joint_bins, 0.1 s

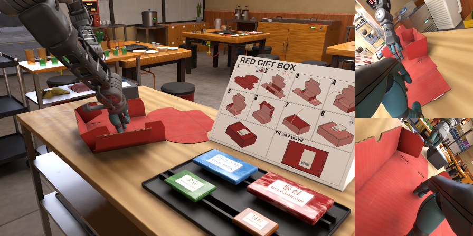R joints -23 74 -42 112 102 -15 -105, 211 -283 834, 23 2 -97, 2 100 2, 96, tips 16 -14 121, 24 106 124, 6 106 125, -10 41 66. L joints 10 49 -85 121 14 -29 -1, 141 20 861, 3 -12 -99, -13 98 -12, 28, tips 17 -17 107, 16 -77 107, 6 -44 74, -10 -40 66. Torso joints 532. Base. Camera 156 -1242 1262, 23 90 -37, 97 -25 -1

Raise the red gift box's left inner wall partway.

128 128 128 128 127 128 128 240 128 128 128 128 128 128 128 128 128 128 128 128 126 124 128 119 127 132 127 74 128 128 128 128 128 128 128 128 128 128 128 128 128 128 128 128
